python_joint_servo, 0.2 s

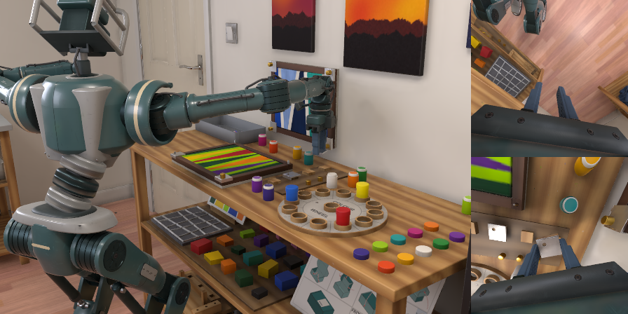R joints 114 69 -120 67 101 -86 93, 468 -555 76, 0 0 -100, 99 -13 0, 40. L joints 114 74 -101 126 103 -96 51, 347 299 123, 0 0 -100, 1 100 0, 30. Torso joints 262. Base. Camera -1078 -998 541, 86 42 -29, 43 -90 -3
right.servo_j([1.990, 1.201, -2.100, 1.166, 1.763, -1.509, 1.622])
right.gripper.move(0.040)
left.servo_j([1.989, 1.287, -1.763, 2.192, 1.791, -1.677, 0.898])
left.gripper.move(0.030)
torso.move(0.262)
base.move(0.000, 0.000, 0.000)

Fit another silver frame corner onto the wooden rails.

right.servo_j([1.980, 1.220, -2.065, 1.222, 1.739, -1.520, 1.335])
right.gripper.move(0.030)
